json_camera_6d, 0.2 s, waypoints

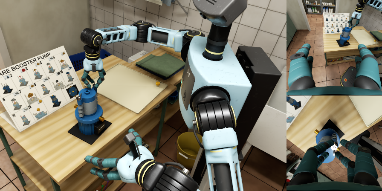R -226 -59 1069, -9 78 62, 97 -8 24, 14, tips 17 -8 131, 19 23 131, -19 9 132, -19 -23 131. L -74 143 597, -59 -14 79, 76 -42 50, 112, tips 19 66 131, 19 -66 131, -19 -66 131, -19 66 131. Base. Camera 1670, 8 -78 -62
{"right": {"position": [-0.226, -0.059, 1.069], "rotation": [-0.236, -0.622, 0.746, 0.968, -0.083, 0.237], "gripper": 0.014, "thumb": [0.017, -0.008, 0.131], "index": [0.019, 0.023, 0.131], "middle": [-0.019, 0.009, 0.132], "ring": [-0.019, -0.023, 0.131]}, "left": {"position": [-0.074, 0.143, 0.597], "rotation": [-0.264, -0.896, -0.357, 0.759, -0.421, 0.496], "gripper": 0.112, "thumb": [0.019, 0.066, 0.131], "index": [0.019, -0.066, 0.131], "middle": [-0.019, -0.066, 0.131], "ring": [-0.019, 0.066, 0.131]}, "base": [0.000, 0.000, 0.000]}

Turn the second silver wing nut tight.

{"right": {"position": [-0.225, -0.059, 1.069], "rotation": [0.321, -0.574, 0.754, 0.943, 0.263, -0.202], "gripper": 0.014, "thumb": [0.018, -0.008, 0.132], "index": [0.019, 0.023, 0.130], "middle": [-0.019, 0.010, 0.132], "ring": [-0.019, -0.022, 0.130]}, "left": {"position": [-0.074, 0.143, 0.597], "rotation": [-0.263, -0.896, -0.357, 0.759, -0.420, 0.497], "gripper": 0.112, "thumb": [0.019, 0.066, 0.131], "index": [0.019, -0.066, 0.131], "middle": [-0.019, -0.066, 0.131], "ring": [-0.019, 0.066, 0.131]}, "base": [0.000, 0.000, 0.000]}
